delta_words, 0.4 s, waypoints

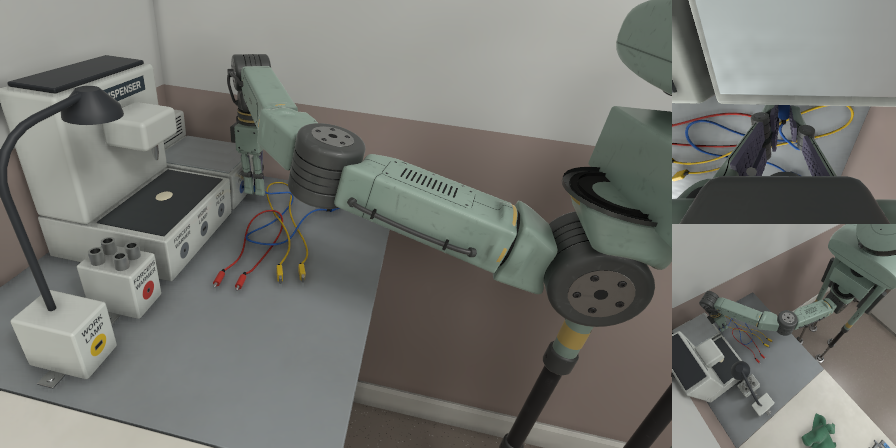R -145 457 875, 2 100 0, 20 0 98, 13. Base. Camera 503, 4 53 85, 100 -8 0

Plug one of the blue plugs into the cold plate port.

R left 19 down 1 away 4 tipaway 1 tipleft 1 close 13 B500500500
